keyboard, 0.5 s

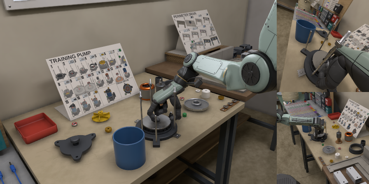R 79 485 787, -1 99 -15, -100 -2 -2, 23, tips 22 27 129, 22 84 131, 8 54 77, -13 51 68. Base. Camera 516, -2 40 91, 100 6 0

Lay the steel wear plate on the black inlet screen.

> f3 z2 thumb -1 -17 5 index -3 19 9
